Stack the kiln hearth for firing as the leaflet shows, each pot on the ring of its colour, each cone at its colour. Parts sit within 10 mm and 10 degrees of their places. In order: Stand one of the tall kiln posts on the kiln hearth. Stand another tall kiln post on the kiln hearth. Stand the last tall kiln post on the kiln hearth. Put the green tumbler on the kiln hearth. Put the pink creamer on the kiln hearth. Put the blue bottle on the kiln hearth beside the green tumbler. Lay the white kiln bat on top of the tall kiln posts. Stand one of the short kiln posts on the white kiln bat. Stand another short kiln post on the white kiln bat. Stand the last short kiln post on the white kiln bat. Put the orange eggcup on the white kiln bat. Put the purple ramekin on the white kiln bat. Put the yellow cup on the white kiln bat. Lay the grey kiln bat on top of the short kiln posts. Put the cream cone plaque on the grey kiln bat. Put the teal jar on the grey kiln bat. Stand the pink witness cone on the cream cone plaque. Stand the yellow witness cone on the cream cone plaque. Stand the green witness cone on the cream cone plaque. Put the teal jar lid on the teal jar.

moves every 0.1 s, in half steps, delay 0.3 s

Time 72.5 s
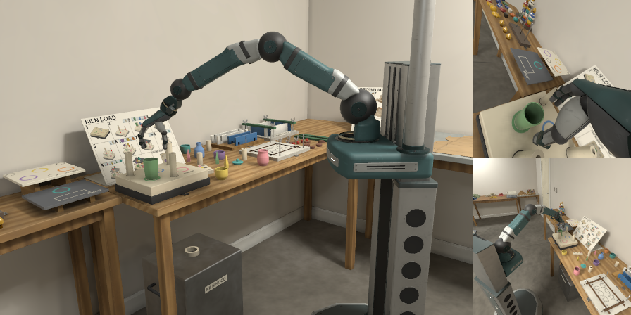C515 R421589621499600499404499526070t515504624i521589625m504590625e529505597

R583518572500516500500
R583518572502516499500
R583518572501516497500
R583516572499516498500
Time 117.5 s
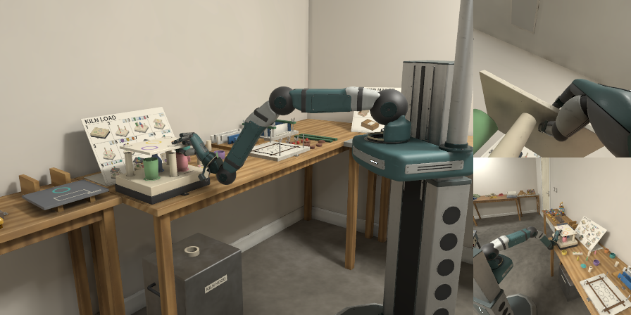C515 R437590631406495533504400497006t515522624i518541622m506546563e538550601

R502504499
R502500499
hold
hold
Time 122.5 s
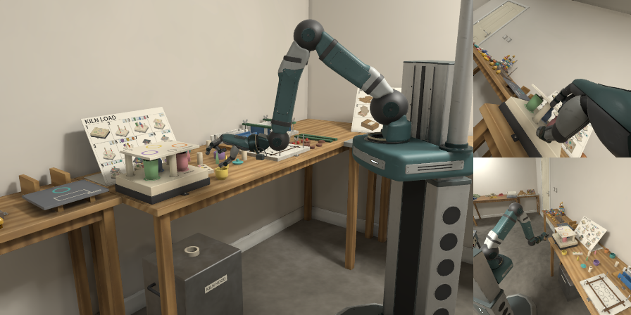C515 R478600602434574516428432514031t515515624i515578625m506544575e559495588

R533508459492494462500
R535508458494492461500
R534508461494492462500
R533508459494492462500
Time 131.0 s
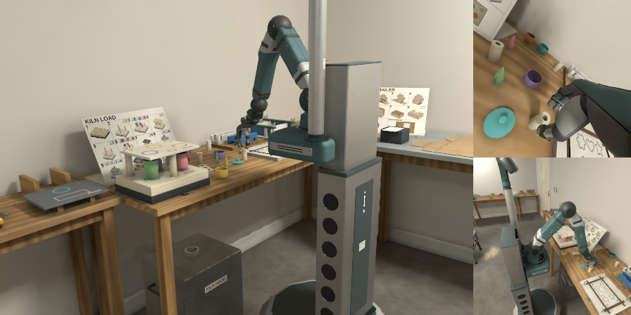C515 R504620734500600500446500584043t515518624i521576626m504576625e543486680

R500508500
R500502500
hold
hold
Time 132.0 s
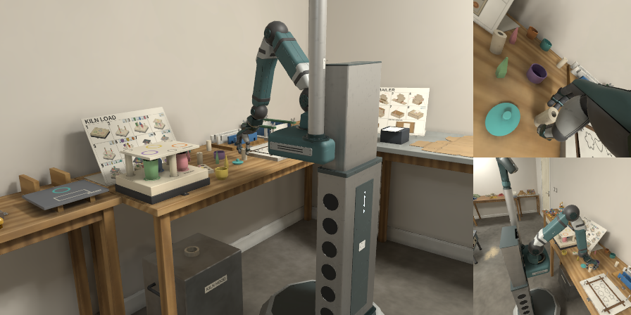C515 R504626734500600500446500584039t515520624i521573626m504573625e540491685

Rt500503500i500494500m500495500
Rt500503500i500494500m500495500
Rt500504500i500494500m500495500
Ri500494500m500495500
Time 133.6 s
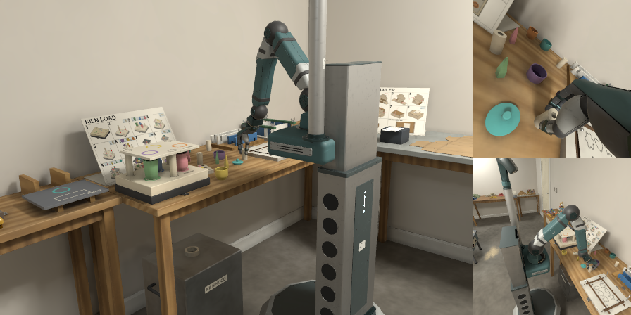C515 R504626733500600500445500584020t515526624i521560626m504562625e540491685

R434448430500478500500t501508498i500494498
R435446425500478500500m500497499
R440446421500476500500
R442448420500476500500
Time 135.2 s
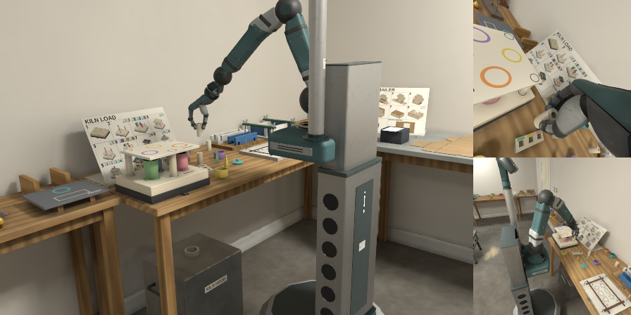C515 R454583673501600500405500532019t516526624i522560625m504562625e547473645

R401498445499486503500
R403500441499486503500
R408500437501486502500
R410500433500486500500
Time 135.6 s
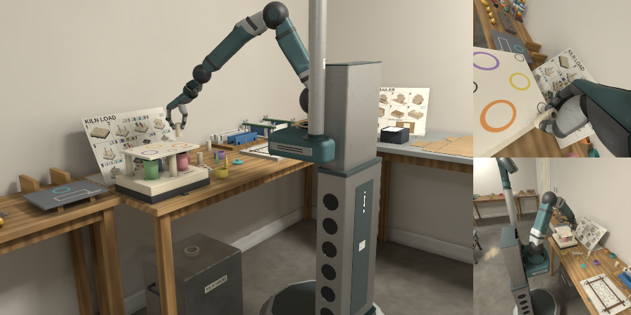C515 R433580661501600500402501520019t516526624i522560625m504562625e535477644

R414500431500486500500
R417500428499486503500
R420500426499488503500
R427500427499488503500
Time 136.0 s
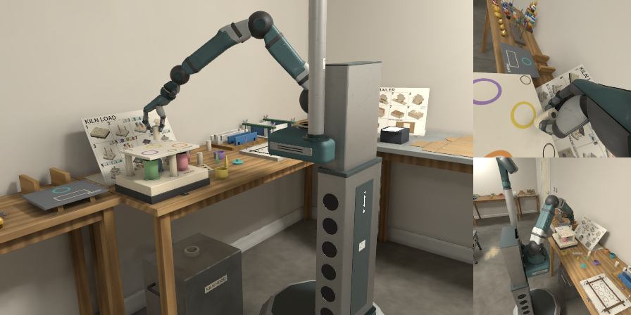C515 R413580648501600500400501510019t516526624i522560625m504562625e521485642

R443502439499490503500
R460500455501492502500
R481498476
hold
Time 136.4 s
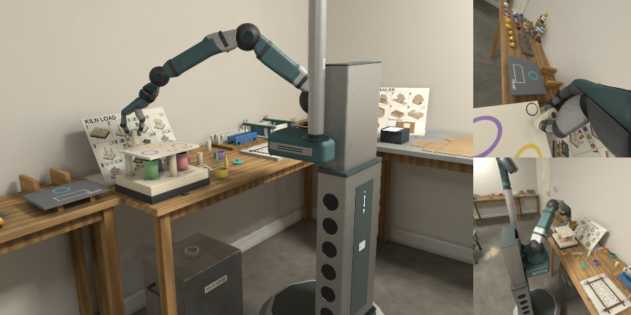C515 R397580633501600500400501500019t516526624i522560625m504562625e509495637

R501500497
hold
hold
hold
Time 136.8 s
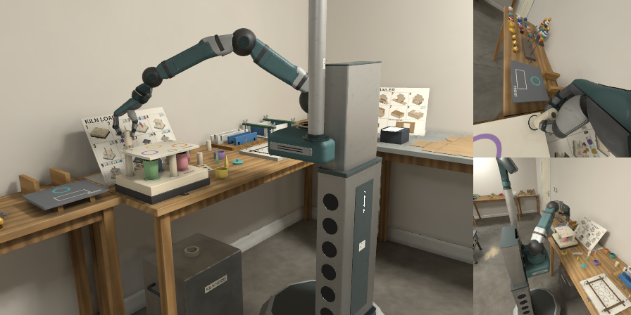C515 R393580628500600500400500497019t516526624i522560625m504562625e505500635

hold
R498512501497504499500
R496522502496506500500
R498522501
R500516500
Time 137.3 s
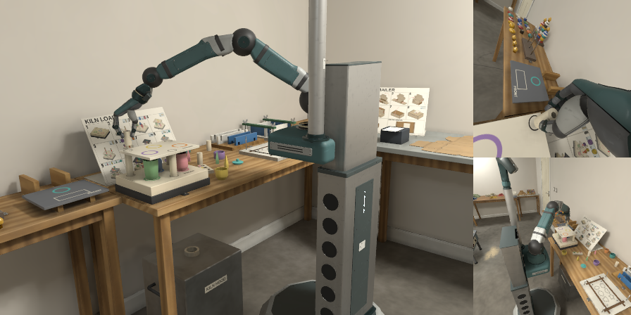C515 R393580628500600500400500498019t516526624i522560625m504562625e505500635

R500510500t500509498i499495499m501498500
hold
hold
hold
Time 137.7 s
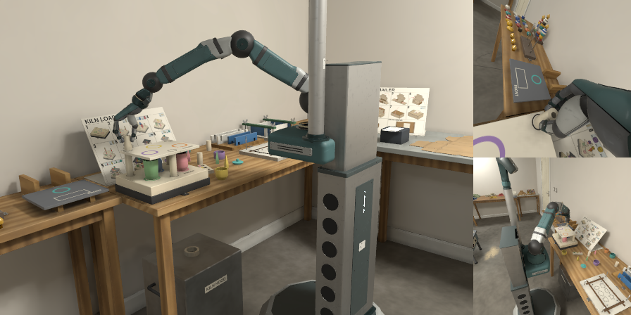C515 R392585628500600498400500500019t516526624i522560625m504562625e504501635

Rt500506499i500496499
Rt500502500i500499500m500499500
Rt500499500i500501500m500501500
Rt500497500i500503500m500503500
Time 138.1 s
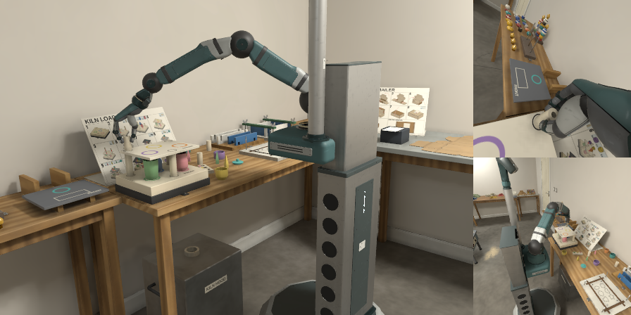C515 R392585628500600498400500500020t515527624i521560626m504562626e504502635

Rt500495500i500505500m500506500
Rt500490499i500515499m500512499
Rt500495500i500512500m500509500
Rt500499500
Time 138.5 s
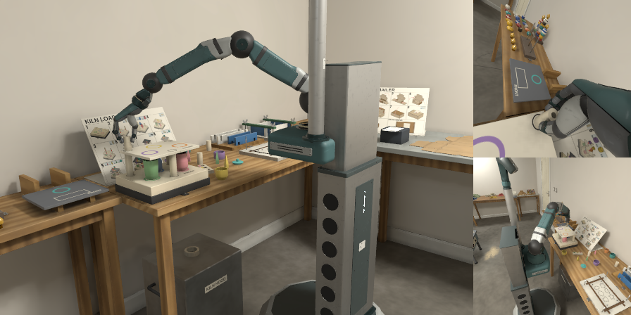C515 R392585628500600498400500500024t515524624i521562626m504564626e504502635

Ri500502500
hold
hold
hold
R502464504t500499500i500501500m500502500
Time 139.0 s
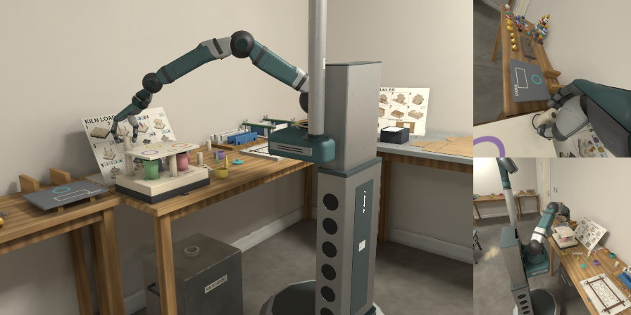C515 R392585628500600498400500500040t515519624i521575626m504574626e504502635

R504434512500502500500
R514450545500508500500
R522486579499512498500t500499500
R528510596500514500500
R532524598500516500500
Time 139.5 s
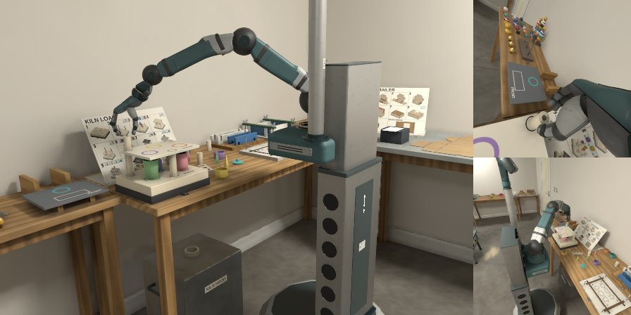C515 R393577630500600498400500501042t515519624i521576626m504576626e506499635

R535528596500516500500
R538530597502516499500
R542528596502514499500
R545530594502516499500
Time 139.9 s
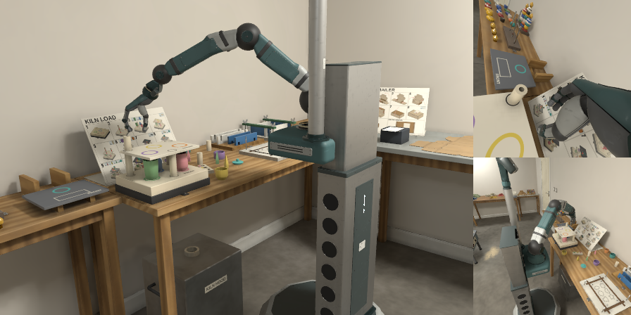C515 R399579650500600498401500513043t515518624i521576626m504576626e510495642

R549530592500516500500
R550530591500516500500
R554530589502516499500
R558532587502516499500
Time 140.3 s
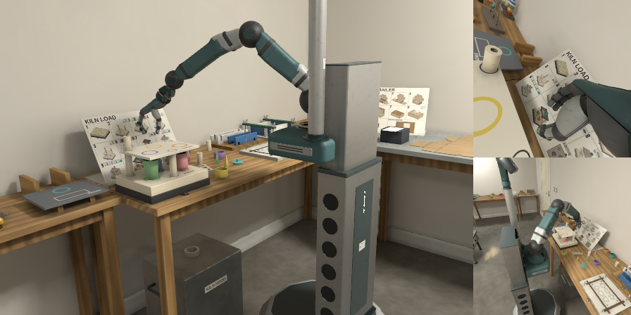C515 R408586670500600499403500525043t515518624i521576626m504576626e513493649

R559532587500516500500
R562530583500518500500
R566530581500516500500
R569532579502516499500
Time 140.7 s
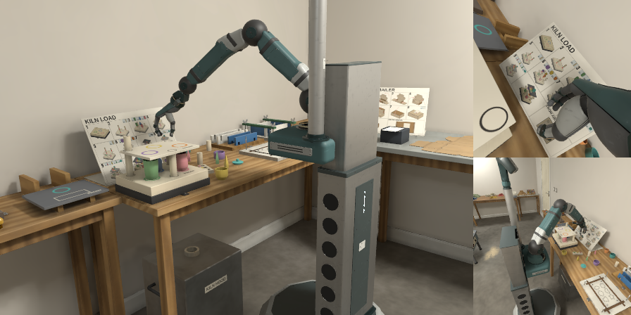C515 R420593689499600499407500537043t515518624i521576626m504576626e517491656

R572532576502516499500
R575534572499518498500
R574536568499518498500
R570540559502514499500
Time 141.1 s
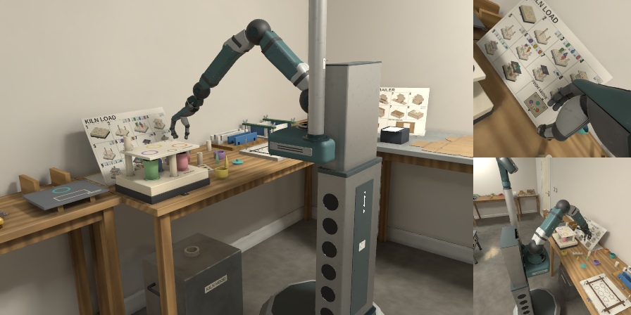C515 R435600706499600500412500548043t515518624i521576626m504576626e521491663

R546544537502508499500
R520544517500504500500
R505528506
R504508503
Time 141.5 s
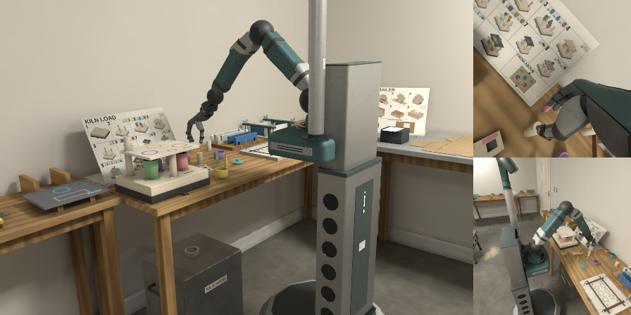C515 R450608719500600500419500558043t515518624i521576626m504576626e524491669

hold
hold
R498500501
hold
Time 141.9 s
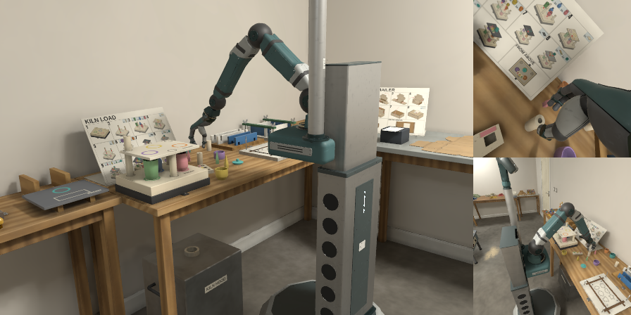C515 R451613720500600500419500559043t515518624i521576626m504576626e523494672

hold
R500522500
R500542500
R500548500
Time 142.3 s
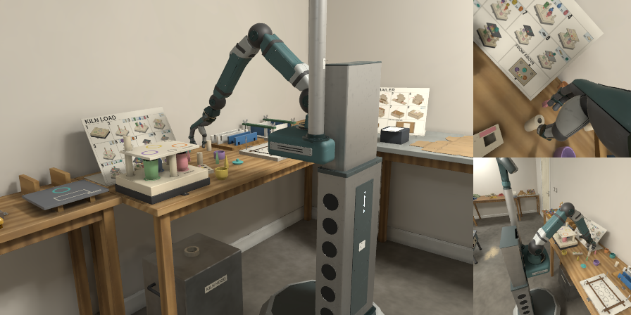C515 R451613720500600500419500559043t515518624i521576626m504576626e523494672

R502546499
R500536500
R498524501
R500512500
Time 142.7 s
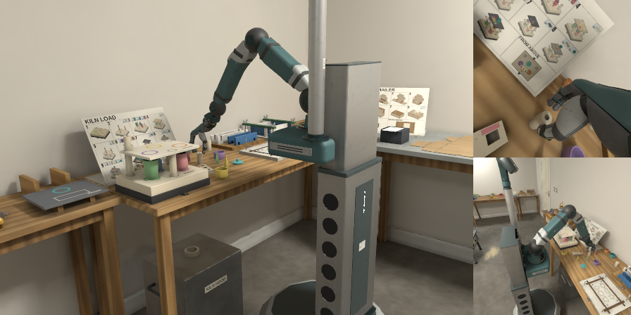C515 R451622720500600500419500559043t515518624i521576626m504576626e520498674

hold
hold
hold
hold
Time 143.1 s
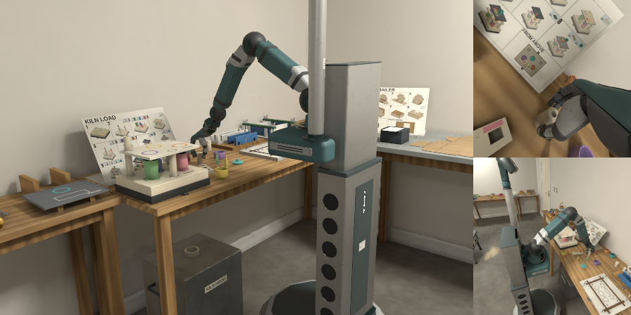C515 R451626720500600500419500559043t515518624i521576626m504576626e517501676

Rt500505500i500494500m500494500
hold
Rt500505500i500494500m500494500
Rt500504500i500494500m500494500
Rt500504500i500494500m500494500
Rt500504500i500494500m500494500
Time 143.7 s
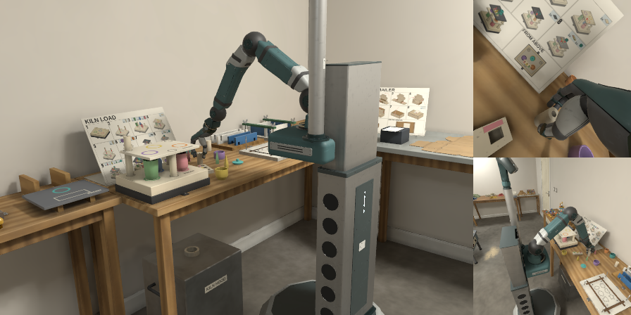C515 R451626720500600500419500559035t515521624i521571626m504572626e517501676

Rt500504500i500494500m500494500
Rt500504500i500494500m500494500
Rt499500500i500493500m500499500
Rt500504499i500497499m500498499
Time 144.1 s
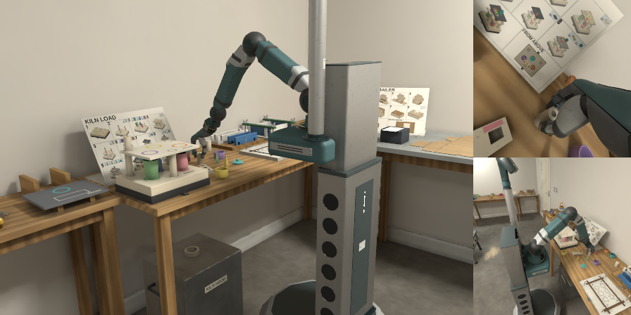C515 R451626720500600500419500559024t515526624i521564626m504565626e517501676

Rt500509498i499496498m500498498
Rt501510498i499498498
Rt501507499
hold
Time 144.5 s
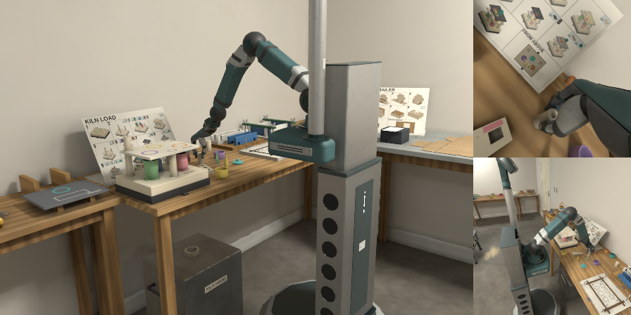C515 R451626720500600500419500559020t515526625i522559626m504562626e517501676

Ri500496499
hold
hold
R500462500
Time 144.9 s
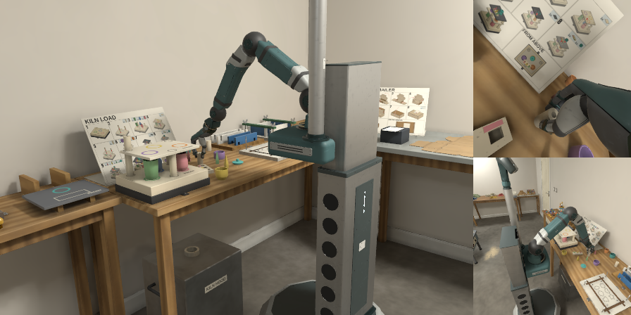C515 R451626720500600500419500559019t516527625i521561625m504562625e517501676

R499422498
R495400485500496500500
R486402467500492500500t500507498i500495499
R473416442500488500500t500508497m500497499
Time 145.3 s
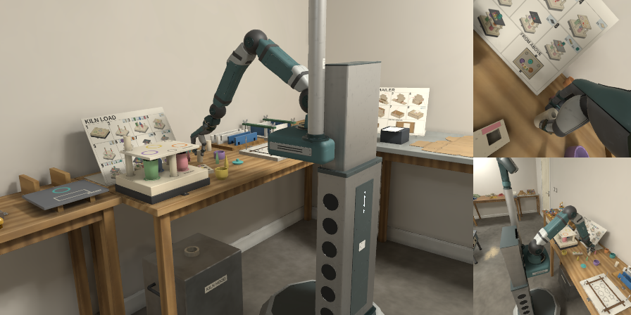C515 R451621720500600500419500559019t516527625i521561626m504562625e518499675

R465432421500484500500i500495498
R460442412499482498500t500508498
R457446410499480498500
R456448408500480500500
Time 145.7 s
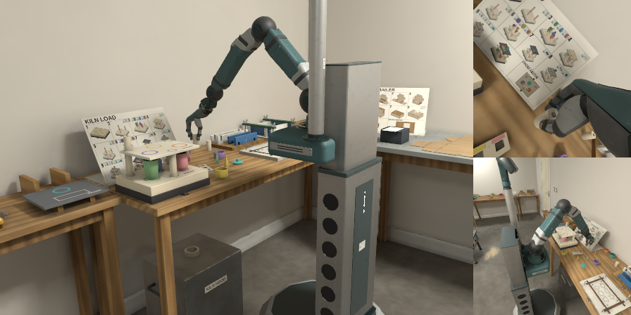C515 R447601711500600500415499553019t516528624i521561626m504562625e526488666

R457448405500480500500
R456446404498480501500
R457446405498482501500
R457448405498482501500
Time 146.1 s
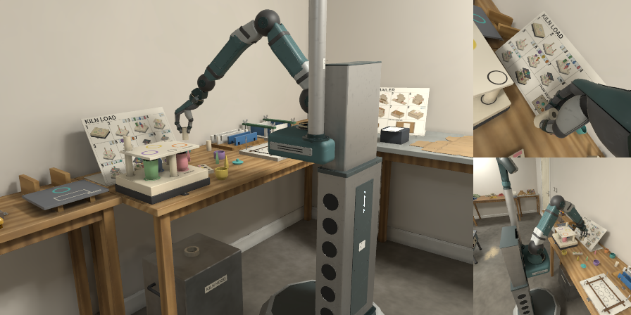C515 R438589691500600500408500540019t515528624i522560625m504562625e529483656

R460458412500482500500
R471490438500486500500
R485522465
R495524485
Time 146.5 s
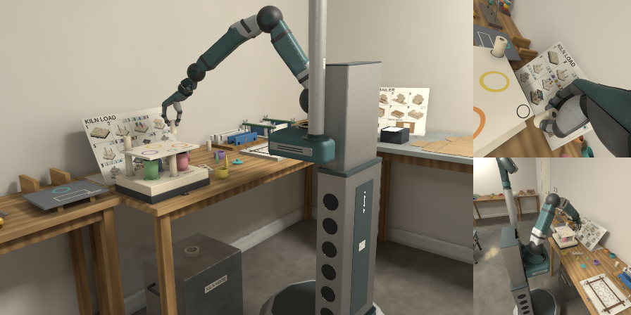C515 R428578672500600500404500526019t515528624i522560625m504562625e530480648

R499510494
R501500497500500500500
hold
hold
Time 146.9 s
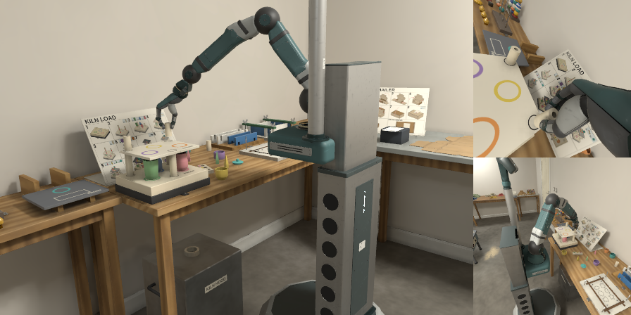C515 R425580665500600500402500522019t515528624i522560625m504562625e528481646

R497510499503496501500
R496520497505492502500
R499524498504494500500
R500522500
R500512500
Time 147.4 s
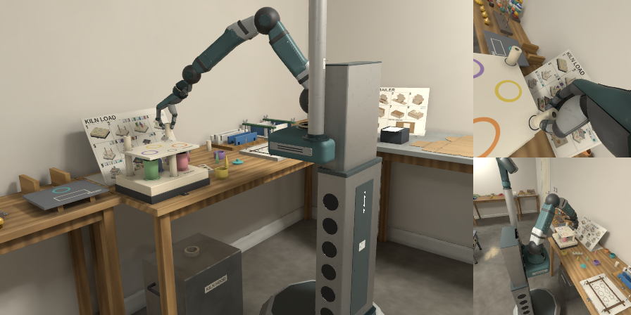C515 R425581665500600501402500521019t515528624i522560625m504562625e527482646

hold
hold
Rt500506499i499496499
Rt500502500i500499500m500499500
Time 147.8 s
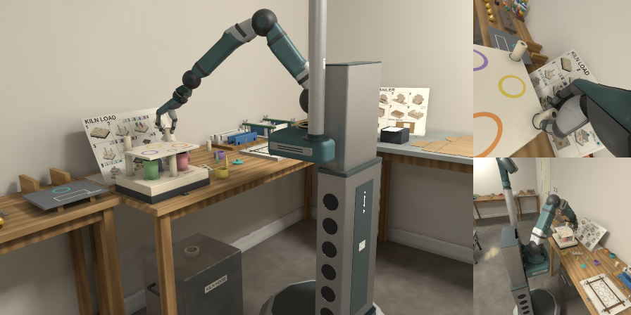C515 R425585665500600503402499518019t515528624i522560625m504562625e525483646

Rt500499500i500501500m500501500
Rt500497500i500503500m500503500
Rt500495500i500505500m500505500
Rt500490500i500513500m500511500
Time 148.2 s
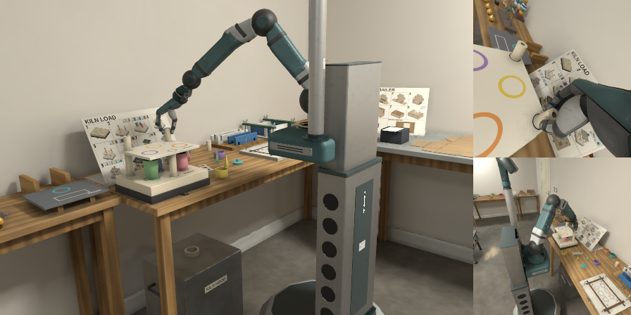C515 R425585665500600503402499518020t515527624i521561625m504562625e525483646

Rt500495500i500511500
hold
hold
hold
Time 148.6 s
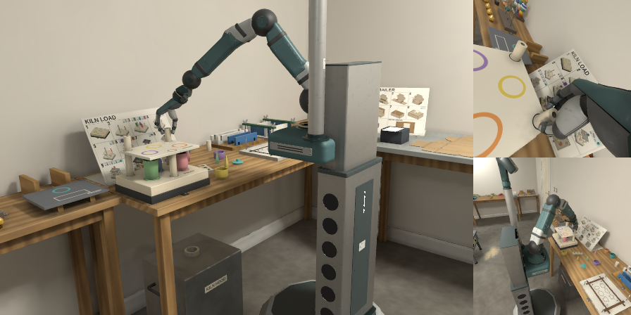C515 R425585665500600503402499518031t515522624i522567625m504568626e525483646

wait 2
R501466502t500499500i500501500m500501500
R504436512
R513452543500508500500
R521486577500516500500t500499500
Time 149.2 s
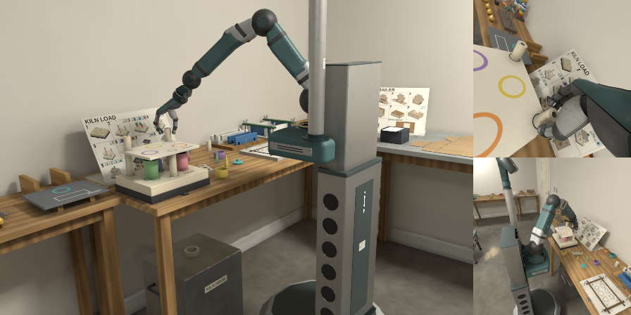C515 R425585665500600503402499518040t515519624i521575625m504575626e525483646

R523514594500520500500
R525526597500520500500
R526532601500520500500
R526532601500520500500
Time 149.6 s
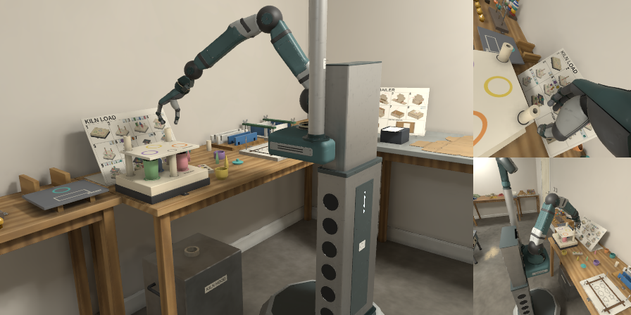C515 R427576674500600503403499524042t515519624i521575625m504576626e530480648

R527532603500520500500
R526532601500520500500
R528532600500518500500
R528532600500518500500
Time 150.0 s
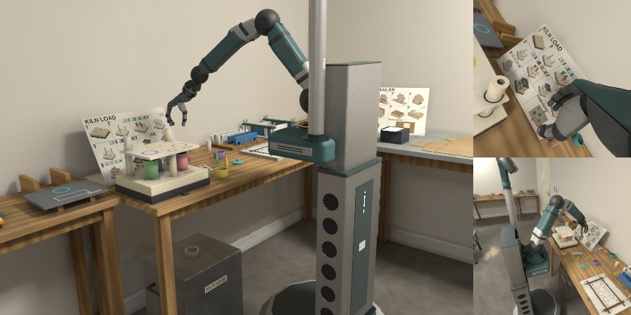C515 R433583694500600502408499539042t515518624i521575625m504576626e528483656

R529532602500518500500
R526532601500518500500
R528532600501518502500
R528532600501518502500
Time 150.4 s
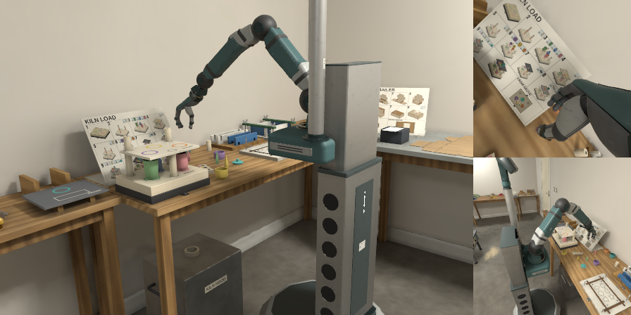C515 R438590716501600501414500552042t515518624i521575625m504576626e526487665

R528530600500516500500
R528532600500516500500
R527532598500516500500
R527532598501516502500
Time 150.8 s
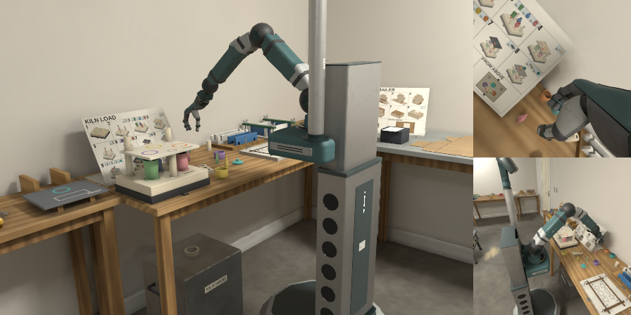C515 R444597737500600501422500563042t515518624i521575625m504576626e524494675

R528532600501514502500
R529530597500514500500
R528530596500514500500
R525530590501512502500
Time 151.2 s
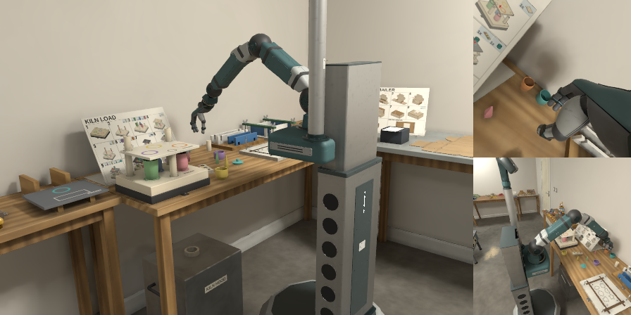C515 R449604759500600500431500572042t515518624i521575625m504576626e523504687

R520524575501510502500
R515516553501506502500
R509508527
R505502509
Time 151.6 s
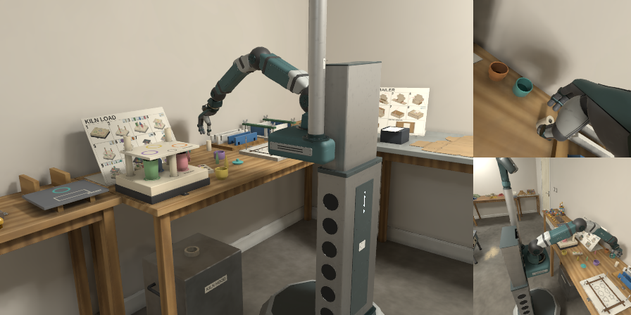C515 R455611779500600499439501579042t515518624i521575625m504576626e524518697

hold
R503500501500500500500
hold
R500500500
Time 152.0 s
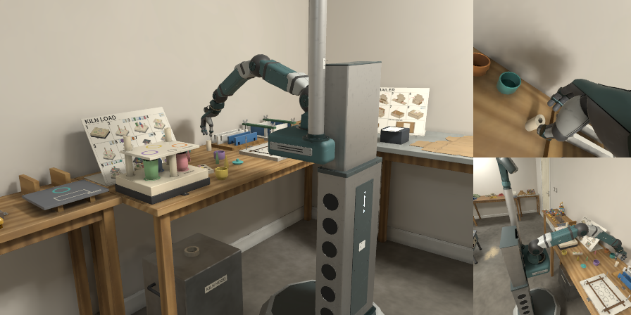C515 R457613787500600500441500581042t515518624i521575625m504576626e524524701

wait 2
R500520500
R498542501
R498550501
R500546500
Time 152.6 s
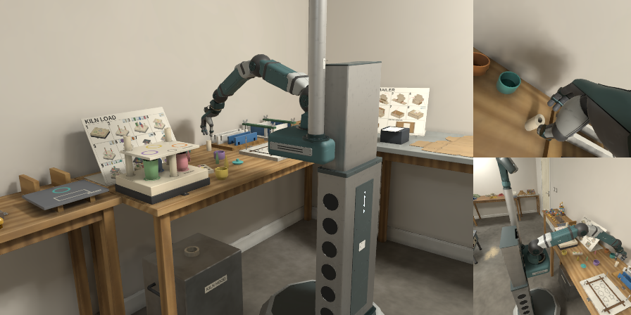C515 R457613787500600500441500581042t515518624i521575625m504576626e524524701

R502534499
R500524500
R500514500
hold
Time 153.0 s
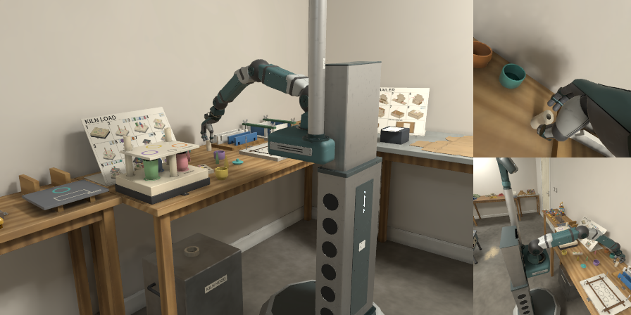C515 R457623787500600500441500581042t515518624i521575625m504576626e523530702

hold
hold
hold
Rt500505500i500495500m500494500
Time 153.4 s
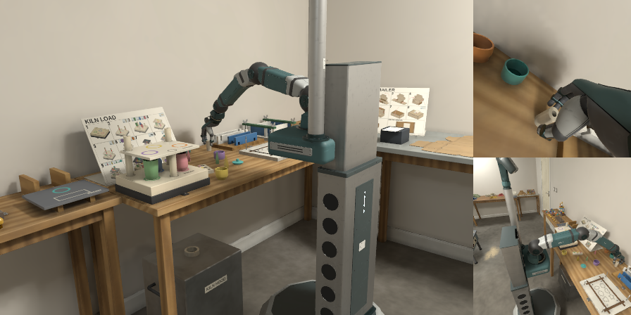C515 R457626787500600500441500581042t515518624i521575625m504576626e523532703

hold
Rt500505500i500495500m500494500
Rt500504500i500495500m500494500
Rt500504500i500495500m500494500
Rt500504500i500495500m500494500
Rt500504500i500495500m500494500
